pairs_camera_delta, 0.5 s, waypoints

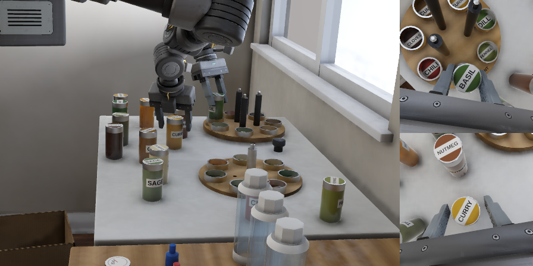R -66 -23 1560, 5 73 68, 98 11 -18, 64. L 52 -97 1749, 26 97 -2, -71 18 -68, 43. Camera 514, 5 -95 -30

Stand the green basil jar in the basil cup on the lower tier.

R: position x=+1 y=+0 z=+0 grip=-29 | L: position x=+0 y=+1 z=+0 rotation rx=+0.0 ry=-0.2 rz=+0.5 grip=+13
